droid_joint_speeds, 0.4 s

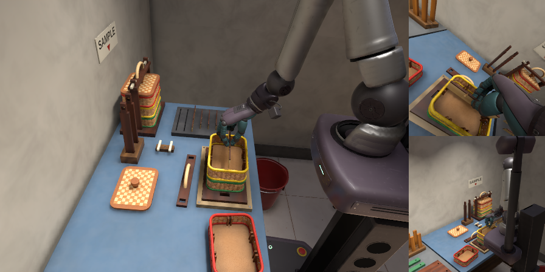R joints 40 34 3 139 -55 -32 12, 363 -110 165, 1 5 -100, 99 12 1, 0, tips 15 41 124, 20 56 125, 3 55 123, -10 40 66, -21 39 59. Torso joints 814. Base. Camera 398 548 717, 6 -77 -63, -99 -13 6

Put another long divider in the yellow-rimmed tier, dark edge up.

[-0.10, 0.37, -0.10, -0.09, 0.29, -0.23, -0.32, 1.00, 0.000, 0.000, 0.000, 0.000, 0.000, 0.000, 0.000, 0.000, 0.000, 0.000, 0.000, 0.000, 0.000, 0.000, 0.000, 0.000, 0.000, 0.000, 0.000]
